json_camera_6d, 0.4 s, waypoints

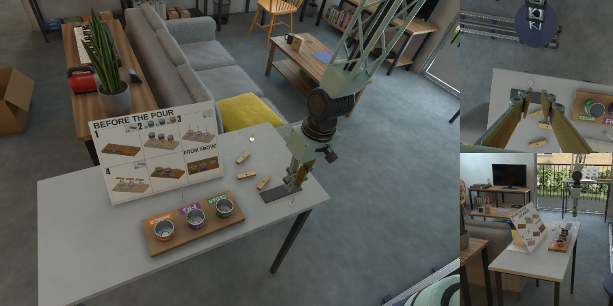R 217 100 936, -10 67 73, -90 26 -36, 28. Base. Camera 872, 8 -67 -73
{"arm": {"position": [0.217, 0.100, 0.936], "rotation": [0.433, 0.691, -0.579, -0.896, 0.259, -0.361], "gripper": 0.028}, "base": [0.000, 0.000, 0.000]}

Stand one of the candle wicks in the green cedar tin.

{"arm": {"position": [0.240, 0.108, 0.954], "rotation": [0.432, 0.687, -0.585, -0.898, 0.269, -0.347], "gripper": 0.028}, "base": [0.000, 0.000, 0.000]}
